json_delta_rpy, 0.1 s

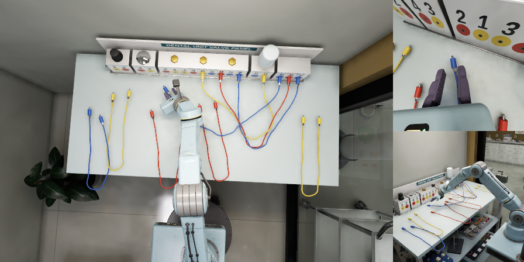R 757 149 65, 63 44 -64, 56 -83 -1, 25. Base. Camera 494 35 1264, 9 1 -100, 5 -100 0

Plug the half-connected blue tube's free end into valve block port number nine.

{"arm": {"position": {"x": -0.2, "y": 0.7, "z": -1.5}}}
